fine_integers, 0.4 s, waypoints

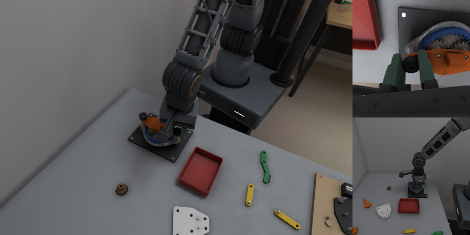R 438 43 77, 0 -1 -100, 47 -88 1, 23. Base. Camera 758 279 566, -54 -41 -74, -65 76 5
43815,4276,7664,30411,7558,-85,2337,0,0,0

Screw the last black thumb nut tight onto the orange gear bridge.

43810,4278,7659,31236,2923,-51,1335,21,-1,1
